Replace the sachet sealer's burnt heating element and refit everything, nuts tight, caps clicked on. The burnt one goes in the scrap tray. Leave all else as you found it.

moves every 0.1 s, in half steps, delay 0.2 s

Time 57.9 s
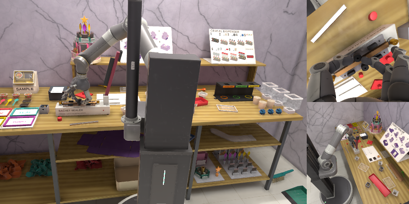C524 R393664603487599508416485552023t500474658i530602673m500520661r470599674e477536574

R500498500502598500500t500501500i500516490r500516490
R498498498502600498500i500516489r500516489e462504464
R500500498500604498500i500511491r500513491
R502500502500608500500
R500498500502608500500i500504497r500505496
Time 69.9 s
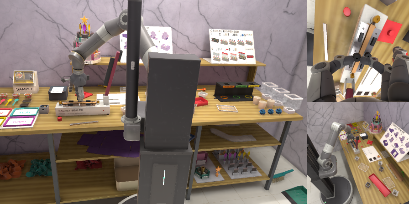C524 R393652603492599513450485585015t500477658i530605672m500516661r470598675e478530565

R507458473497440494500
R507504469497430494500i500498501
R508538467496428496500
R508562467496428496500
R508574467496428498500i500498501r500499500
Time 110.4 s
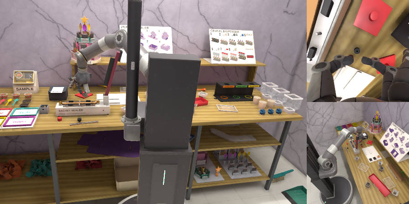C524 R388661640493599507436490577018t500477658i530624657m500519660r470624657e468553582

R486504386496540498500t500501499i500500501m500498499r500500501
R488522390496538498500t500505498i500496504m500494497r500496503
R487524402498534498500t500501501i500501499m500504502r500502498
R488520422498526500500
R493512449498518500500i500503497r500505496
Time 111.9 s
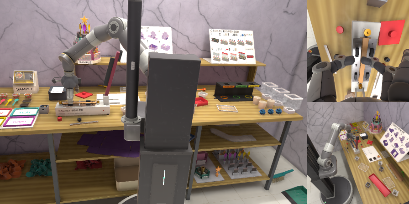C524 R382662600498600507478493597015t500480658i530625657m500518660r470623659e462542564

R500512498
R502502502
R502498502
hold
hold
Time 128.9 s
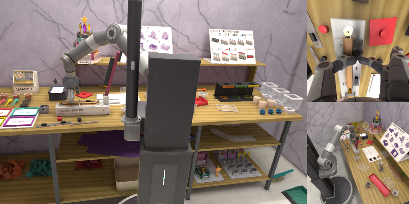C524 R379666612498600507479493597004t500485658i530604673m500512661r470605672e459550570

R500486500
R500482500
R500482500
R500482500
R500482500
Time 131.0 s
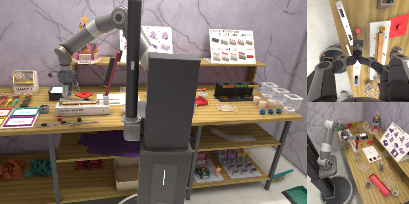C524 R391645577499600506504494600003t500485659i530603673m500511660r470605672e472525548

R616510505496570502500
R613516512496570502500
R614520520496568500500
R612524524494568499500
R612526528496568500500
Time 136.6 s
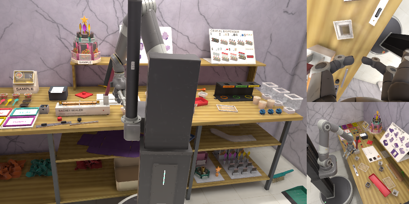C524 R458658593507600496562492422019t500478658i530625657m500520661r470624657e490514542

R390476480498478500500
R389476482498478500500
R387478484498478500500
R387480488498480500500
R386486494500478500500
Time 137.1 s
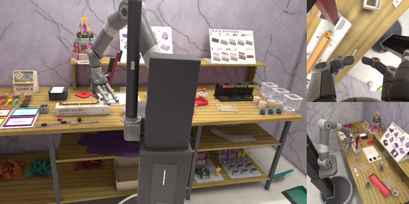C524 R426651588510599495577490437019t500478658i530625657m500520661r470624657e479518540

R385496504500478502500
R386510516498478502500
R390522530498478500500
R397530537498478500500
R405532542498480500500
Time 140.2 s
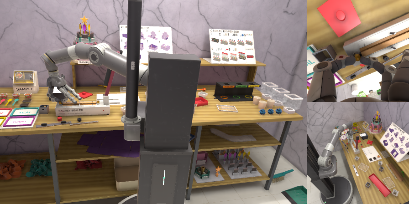C524 R364665602514599497597486479011t500482658i530625657m500516660r470624657e438574558

R502500500500446500500t500516490i500493506m500474481r500493506
R502500500500448500500t500518489i500492506m500471479r500492506
R502500500500468500500t500519488i500492506m500469478r500492506
Ri500492506r500492506
Rt500520488i500492505r500492505
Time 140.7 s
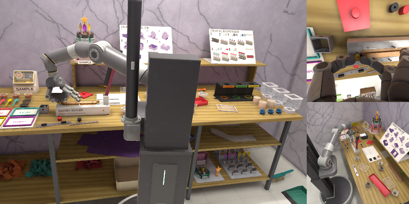C524 R364665602514599503596486523010t500482658i530617664m500515661r470616664e439570556

Ri500492505r500492505
R502500502500494500500t500518489i500492505m500471479r500492505
R502502502500452500500t500516490i500492505m500475482r500492505
R502502502500408500500t500514492i500492505m500477485r500492504e516466504
R502502502500390500500t500513493i500494503m500479486r500494503
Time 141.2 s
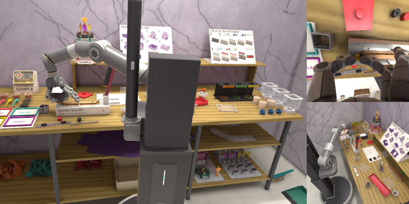C524 R364665602513599503595486527009t500482658i530606671m500515661r470605671e439570556

R502502502500388500500t500512493m500481487r500495502
R502502502500388500500t500511494m500482488r500496502
R502502504500388500500i500498500m500482489
R500502504500390500500t500510494i500498501m500483489
R500502504500394500500t500510495i500498501
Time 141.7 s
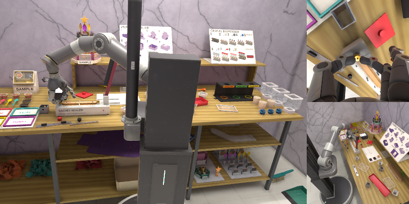C524 R363665602504599513528486595009t500482658i530597676m500515661r470596676e445559558

R500502502500398500500m500484490e536488542
R500502502500400500500
R498502502500404500500
R498502502498408500500t500509495
R498502502498410500500
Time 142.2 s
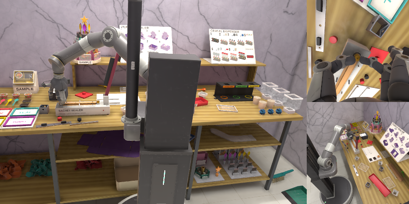C524 R363665602490599510426486566009t500482658i530595676m500514661r470595677e456554570

R498502502500414500500e522522543
R498502502500418500500
R498502502498418502500
R498500502498418502500
R498502502500418500500
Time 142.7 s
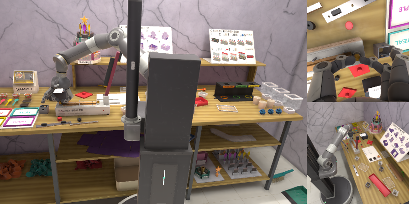C524 R363665602487599499402487488009t500481658i530595677m500514661r470595677e461559580

R498502500500418500500
R498500500500418500500
R498502500500418500500
R498502500498418500500
R498502500498420500500
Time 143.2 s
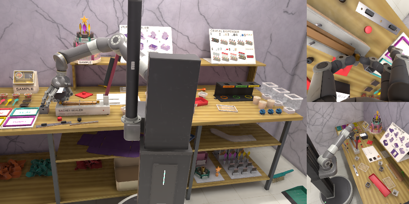C524 R363665602491599490435487426009t500481658i530595677m500514661r470595677e460566583

R498502500500420500500
R498500500500418500500e480544500
R498500500500418500500e483552506
R498502500500438500500
R498502500500472500500
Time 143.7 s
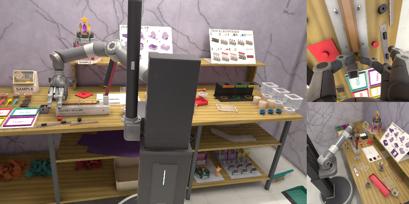C524 R364665602501599486508486401009t500481658i530595677m500514661r470595677e455575583

hold
hold
Rt500507497m500488493
R500502500500506500500t500502499m500496498
R500502498500540500500t500499500m500501500e504484502
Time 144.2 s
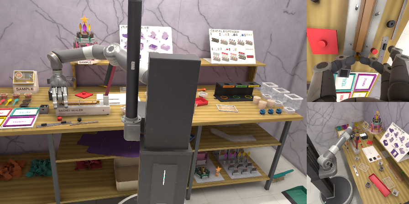C524 R364665602505599487536486408010t500482658i530595677m500514661r470594677e453579582

R500502498498576500500t500498500m500502500e509458493
R500500498498592500500t500496500m500504500e506444483
R500498498500596500500e501436470
R502500500500596500500t500497500e496436459
R502498502500594500500e492440449
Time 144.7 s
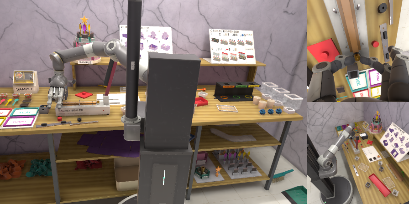C524 R363665602498599486481486403015t500479658i530595677m500517661r470594677e455568579

R502496504500592500500t500501500i500510495m500501500r500510495
R502496502500592500500i500517491m500501499r500517491
R502500502500590500500i500519489r500519489
R500500500502590500500t500501500i500515489r500516489
R500500498500592500500i500511491r500512491e487476454
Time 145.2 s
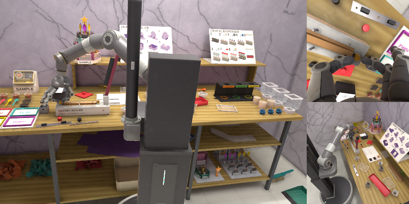C524 R363665602489599492416486448018t500478658i530604672m500519661r470604672e454557570

R500498498500590500500i500510492r500509492
R498498498502590500500r500506495
R500500498500592500500r500503497
R500500500500594500500r500504496
R500500500502596500500
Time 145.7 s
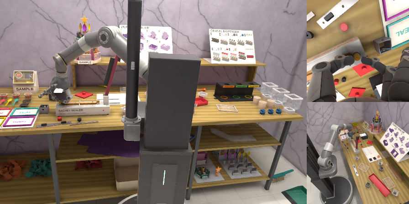C524 R363665602487599504406486532017t500479658i530624658m500519660r470621660e450552558

R500500498502598500500r500504496
R500500498500600500500
R500500502500602500500
R500500500500606498500
R500500498500610498500
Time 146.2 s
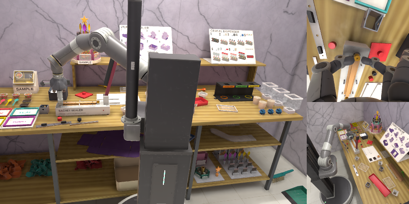C524 R363665603497599513482487597017t500479658i530624657m500519660r470622660e441557544

R500500500502614500500
R500500502502614500500
R500500500500612500500
R502502500500612500500
R502502500500612500500
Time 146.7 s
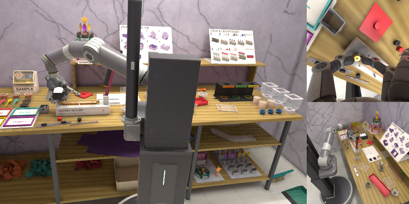C524 R364665603510599510571486569017t500479658i530624657m500519660r470622660e435568542

R502500500500612500500
R500500500500578500500
R500500500498530500500
hold
R502500502500500500500
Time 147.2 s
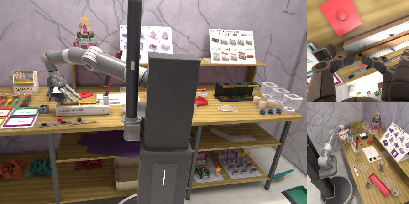C524 R364665602514599497596486477017t500479658i530624657m500519660r470622660e433579547

hold
Rt500502500m500498500r500503497
R500500500500498500500t500505500m500495500
R502500500500496500500
R502500500500494500500t500499500m500495500
R502500500500490500500t500500499m500499499
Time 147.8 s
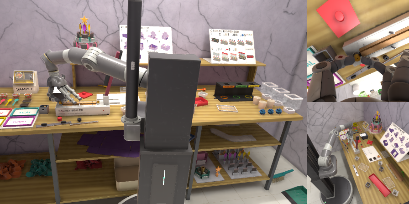C524 R364665602514599497596486477012t500481658i530624657m500516660r470621660e433579547

R502500500500458500500t500504498i500499501m500494497r500502498
R500500500500416500500t500508496i500495504m500490494r500498502
R502500500500394500500t500510495i500491508m500486492r500494505
R502500500500388500500r500493506
R502500500500386500500i500492506r500492506e511452477
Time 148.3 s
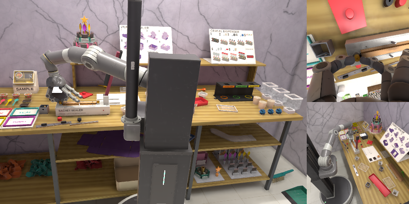C524 R364665603514599502598486512011t500480658i530623659m500515660r470620662e433576545

R504500500500388500500i500492506r500494504
R504500500500388500500i500492505r500495503
R504500502500388500500i500493504r500496503
R504500502500390500500r500494504
R504500502500392500500i500494503r500495503
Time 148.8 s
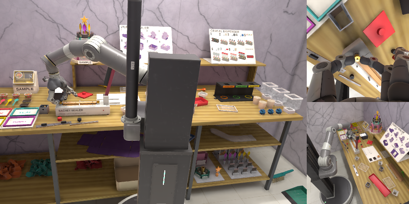C524 R363665602503599513524487596011t500480658i530608670m500515660r470609670e438560542

R504500502500394500500i500493504r500499500
R504500504500398500500i500493504r500500499
R504500504500404500500i500495502r500498501
R504500504500406500500i500497501r500495503
R502500504500406500500i500498501r500494503
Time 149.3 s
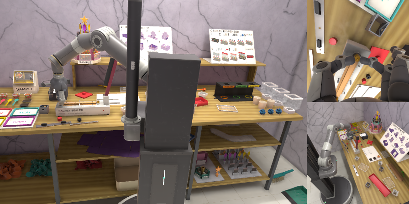C524 R363665602491599511437486577011t500481658i530600674m500515660r470604672e445552550

R501500506500406500500i500498501r500497502
R501500506500406500500r500498501
R501500506500408502500
R499500506498410502500
R499500506498410500500
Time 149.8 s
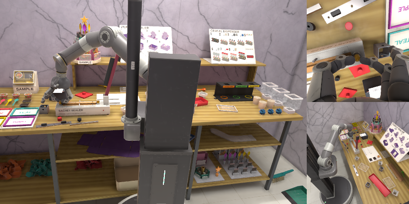C524 R363665602487599499402487487011t500481658i530595676m500515660r470599675e453553566

R498500504500410500500
R498500504500410500500
R498500502500408500500e499546532
R498500502500406502500e503556545
R498500502498406502500e503564543
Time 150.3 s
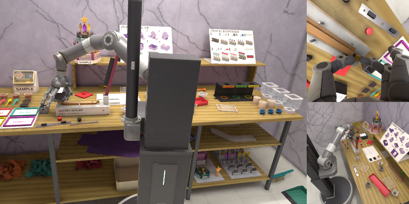C524 R364665602493599488448487416011t500481658i530595676m500515660r470598675e454563575

R496500500500406500500e497568532
R496500500500410500500e492564519
R498500500498440500500
R498500500498476500500
hold
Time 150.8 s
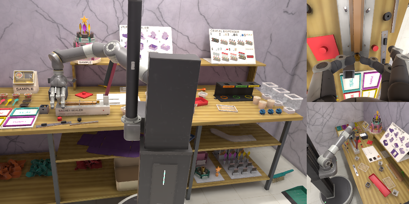C524 R364665602504599487526486404011t500481658i530595676m500515660r470598675e454577582

hold
Rt500506497m500490495r500499500
R498500498500508500500t500501499m500497499r500499500
R498500498500540500500t500499500m500501500r500501500e506480499
R498500498500574500500t500497500m500503500r500501500e509458491
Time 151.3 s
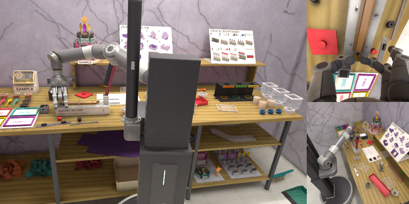C524 R364665602505599487534486407011t500481658i530595676m500515661r470597676e453578582

R500500498500592500500t500497500e506442479
R502500500500598500500m500503500e502434466
R502498502500598500500t500498500e495436455
R502498504500596500500
R502498504500592500500e503458470
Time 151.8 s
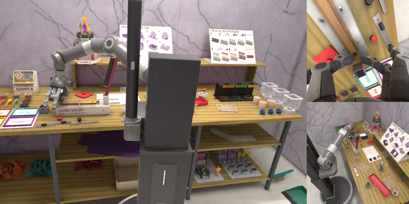C524 R363665601494599487453486413017t500478658i530595676m500518661r470598675e453563574

R502500502500592500500t500501500i500514492r500513492
R500498498502592500500i500519489r500515491
R500498498502590500500t500502500i500522486r500515490
R502498500500590500500i500516489r500513490
R502500500500590500500i500510492r500511491
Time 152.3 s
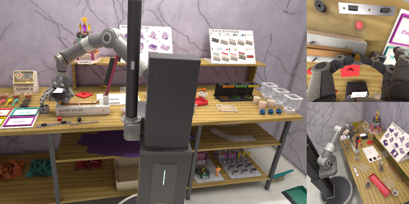C524 R363665602487599498403486482017t500478658i530613666m500519661r470612667e452554565

R498500500500590500500i500506495r500508493
R498500498500592500500r500505496
R500500500502596500500
R502500500502596500500
R500500498500598500500
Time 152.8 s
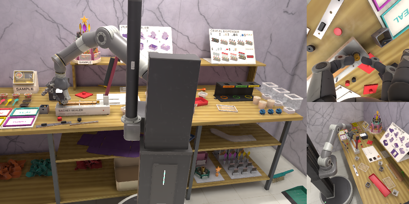C524 R363665603489599508420487558016t500479658i530625657m500519661r470624657e448552556

R500500500500600500500
R500500500500602500500
R500500500500606498500
R500500500500610498500
R500500498502612500500
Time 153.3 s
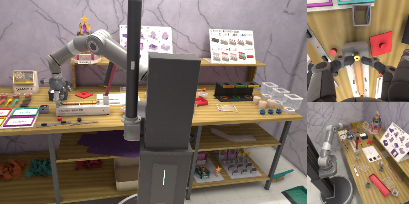C524 R364665603502599513515487598017t500479658i530625657m500519661r470625657e439560543

R500500500502614500500
R500500500500614500500
R500502500498612500500
R502500500500612500500
R502500500500610500500
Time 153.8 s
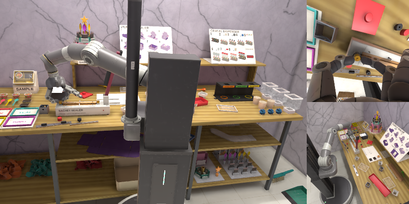C524 R364665602513599504594486530017t500479658i530625657m500519661r470625657e433573544

R500500500500574500500
R500500502500526500500
R502500500
R502500500
R502500502t500503500m500497500
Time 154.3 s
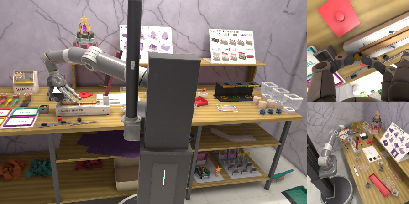C524 R364665602513599497596486476017t500479658i530625657m500519661r470625657e433578547

Rt500505500m500494500
R502500500500496500500t500505500
R502500500500494500500t500500499m500494499
R502500500498490500500t500501498m500497498
R502502500500454500500t500505497i500497502m500492495r500497502e495496489
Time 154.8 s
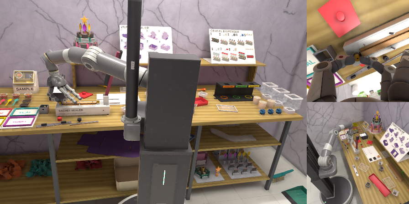C524 R364665602513599497597486478011t500481659i530625657m500515661r470625657e433578547

R500500500500412500500t500509495i500493506m500488492r500493506
R500498498500392500500t500509495i500493506m500486491r500493506
R502498498500388500500t500510495i500492506r500492506
R502498498500386500500i500492506r500492506
R502498498500386500500i500492506r500492506
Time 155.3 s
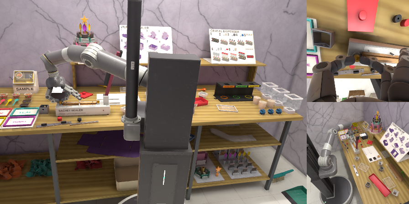C524 R363665603511599507583486554010t500481658i530617664m500514660r470617664e434571542

R504498498500388500500i500492505m500485491r500492505
R506498501500388500500i500492505r500492505
R506500501500388500500i500493504r500493504
R506500503500392500500i500493504r500493504
R506500503500396500500
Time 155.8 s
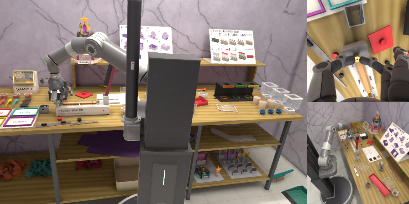C524 R363665602500599513501487599010t500481658i530606671m500514661r470606671e439560543

R506500505500400500500i500496502r500495502
R506500505500402500500
R504500504500404500500i500497501r500497501
R503500506500406500500r500497501
R503500506500406500500i500497501r500497501
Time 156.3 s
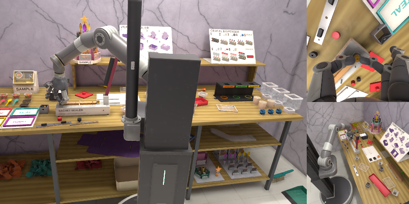C524 R363665602489599507417486555010t500481658i530599675m500514661r470598675e447552553

R501500506500406500500
R501500506500408502500
R501500506500410502500
R499500506500410500500
R497500506500410500500
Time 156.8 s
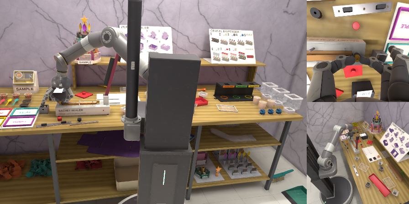C524 R363665601487599496406486469010t500481658i530595676m500514661r470595676e453554566

R498500504500410500500
R496500504500408502500e499546532
R496500502500404502500e503558545
R496498502500404500500e501566542
R496496502500406500500e495564530
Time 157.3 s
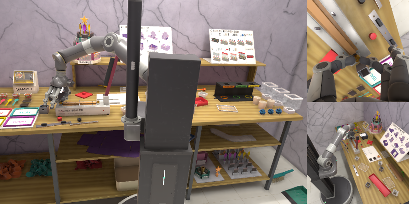C524 R364665602495599487465486407010t500481658i530595676m500514661r470594676e454563575

R496494500498412502500e492558519
R496494500498442502500
R496494500500478500500e496518502
hold
hold
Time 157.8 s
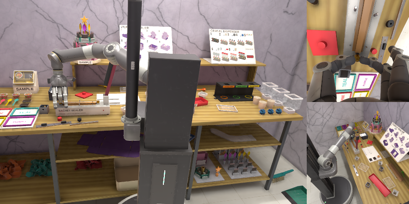C524 R364665602505599487536486408009t500481658i530595676m500514661r470594676e453577582

R496498498t500508496i500499500m500486492
R496500498500506502500t500503499m500494497
R496500498500540500500t500499500i500501500m500501500e503476492
R496500498500574500500t500498500i500501500m500502500e502452482
R496500498500592500500t500496500m500504500e503442474
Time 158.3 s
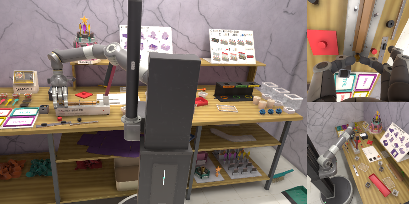C524 R364665602504599487531486406010t500481658i530594676m500514661r470594676e454578583

R500500498500598500500t500496500m500504500e500438466
R502500500500598500500e495438455
R502498502500596502500t500498500e498444460
R502496504500594502500t500499500i500503498m500502500r500504498
R502498502500592500500t500502500i500516491m500501499r500515492
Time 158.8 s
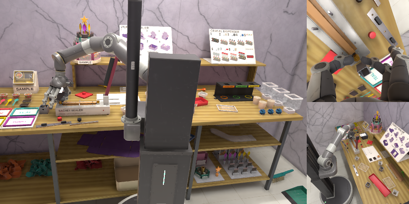C524 R363665602492599489438486423018t500477658i530596676m500519661r470594676e453561572

R502500500500590500500i500520489m500500499r500517491
R500500498500590500500i500519488r500520487
R500498500500590500500i500513490r500516489
R500498500500590500500i500505495r500511492
R500498500502592500500i500508493r500506495
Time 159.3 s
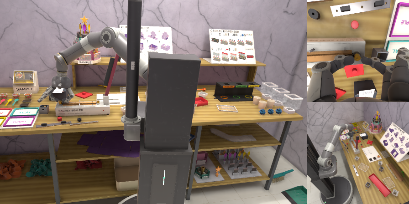C524 R363665602486599498401486491017t500478658i530617664m500519660r470615664e453554565

R500500498502592500500i500507494
R500500498500594500500
R500500498500596500500r500503497
R500500500500598500500r500504496e465520448
R500500500500600500500
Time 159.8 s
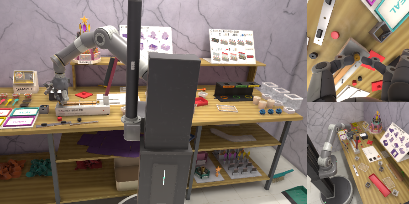C524 R363665603491599511439486578017t500479658i530624657m500519660r470621660e446552550

R500500500500602498500
R500500500500606498500r500505496
R500500500502610500500
R500500500502614500500r500502498
R500500498500614500500
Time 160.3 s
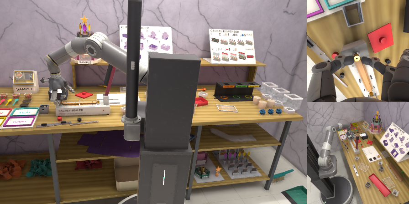C524 R364665603505599513536486592017t500479658i530625657m500519660r470625657e437563541

R502502500500612500500
R502500500500612500500
R500500500498612500500
R500500500498610500500
R502502502500574500500
